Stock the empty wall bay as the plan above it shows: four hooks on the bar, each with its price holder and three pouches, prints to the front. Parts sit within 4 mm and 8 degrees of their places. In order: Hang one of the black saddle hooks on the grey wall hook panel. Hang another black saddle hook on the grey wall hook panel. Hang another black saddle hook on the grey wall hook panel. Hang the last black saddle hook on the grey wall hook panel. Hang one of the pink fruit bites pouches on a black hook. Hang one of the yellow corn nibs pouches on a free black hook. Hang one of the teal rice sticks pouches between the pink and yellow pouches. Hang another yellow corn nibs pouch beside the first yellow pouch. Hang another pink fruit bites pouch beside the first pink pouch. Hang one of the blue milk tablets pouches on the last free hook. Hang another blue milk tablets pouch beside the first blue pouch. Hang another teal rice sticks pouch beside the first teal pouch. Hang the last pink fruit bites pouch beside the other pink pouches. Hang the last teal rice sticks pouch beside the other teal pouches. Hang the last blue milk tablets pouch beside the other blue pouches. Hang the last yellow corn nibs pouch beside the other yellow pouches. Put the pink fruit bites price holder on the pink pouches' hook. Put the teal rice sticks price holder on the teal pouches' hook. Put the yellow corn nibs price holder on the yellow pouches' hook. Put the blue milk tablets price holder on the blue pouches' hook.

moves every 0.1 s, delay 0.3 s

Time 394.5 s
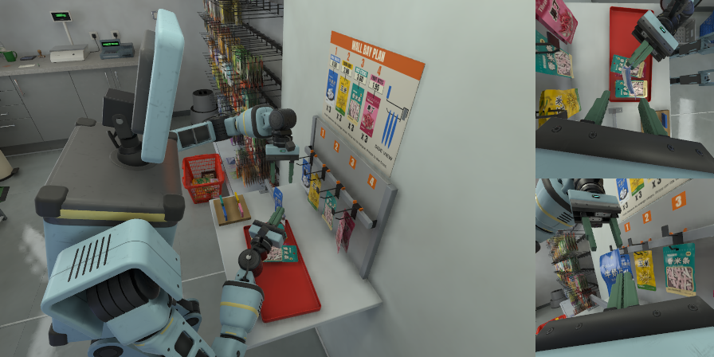C536 R512668432545475586588497453001e470695310 L512656449496594466400495498050e453631506

L500506498500500500460
L500503499500500500460
L500501499500500500474
hold
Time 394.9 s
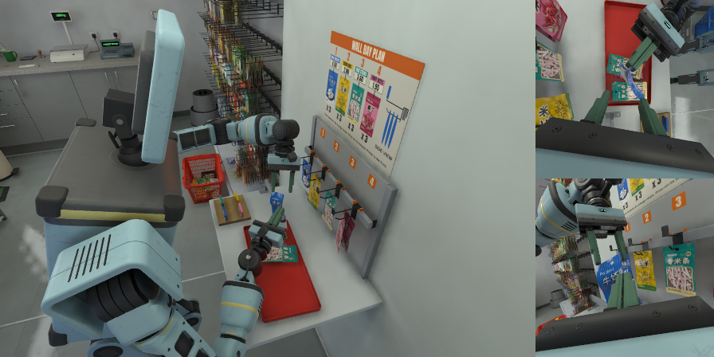C536 R512668432545475586588497453001e470695310 L512664447494594466400493498049e453634505

hold
L500500500500500500494
hold
hold
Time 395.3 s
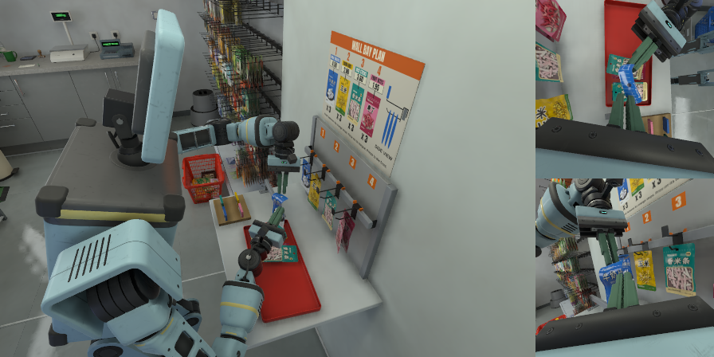C536 R512668432545475586588497453001e470695310 L512665446494594466400493499006e453634505

hold
hold
hold
hold
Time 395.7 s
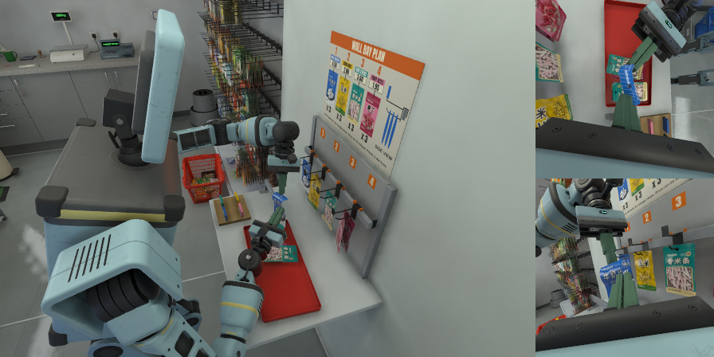C536 R512668432545475586588497453001e470695310 L512665446494594466400493499000e453634505

hold
L500500500500500500540
L500500500500500500540
L500500500500500500540
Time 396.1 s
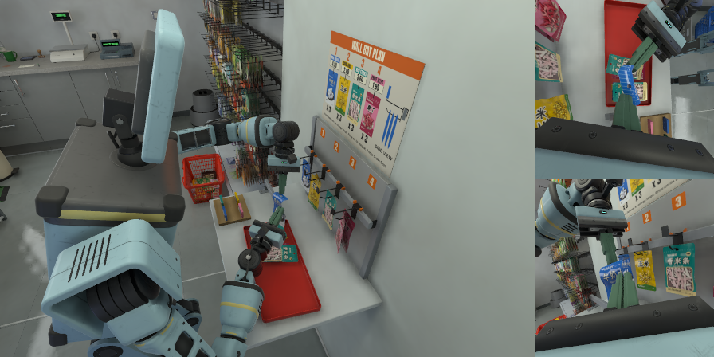C536 R512668432545475586588497453001e470695310 L512665446494594466400493499000e453634505

L500500500500500500537
hold
hold
hold
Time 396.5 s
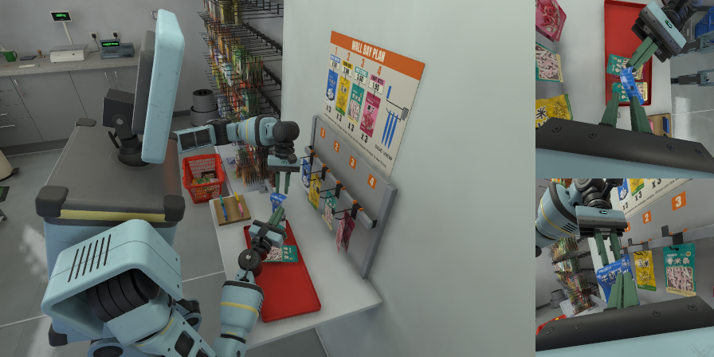C536 R512668432545475586588497453001e470695310 L512665446494594466400493499027e453634505

L500497501
L500493503
L501487505
L501481507
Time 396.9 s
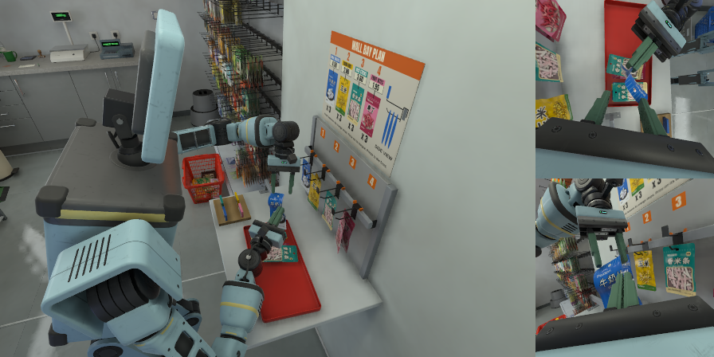C536 R512668432545475586588497453001e470695310 L512665446494594466400493499050e453634505

L501479507500499498500
L499481505501498495500
L497486501502497491500
L495491498502496487500
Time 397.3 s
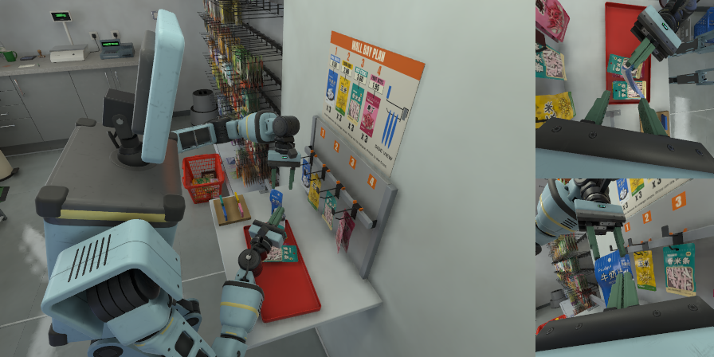C536 R512668432545475586588497453001e470695310 L512661448494594466400493499050e453632506

L493494496502495485500
L493495496502494484500
L493494496502494484500
L493494495502494484500
